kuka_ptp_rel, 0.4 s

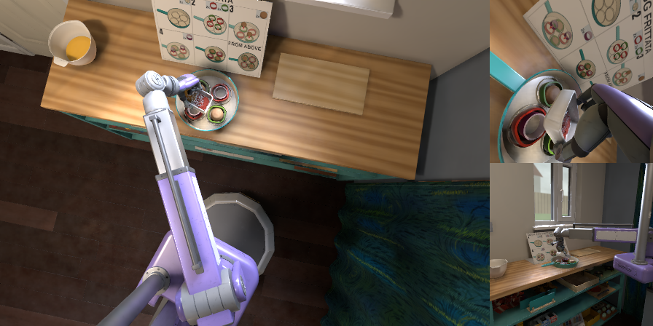R joints -46 88 159 -35 -83 34, 571 389 102, -15 -46 -87, 98 6 -20, 43, tips 14 2 122, 16 88 122, 7 33 70, -8 29 65, -17 31 56. Torso joints 691. Base. Camera 364 61 1105, 7 4 -100, 47 -88 0

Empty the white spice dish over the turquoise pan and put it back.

PTP_REL {A1 4.28, A2 3.02, A3 -0.7, A4 15.98, A5 0.67, A6 -2.36}
GRIP(28.1)
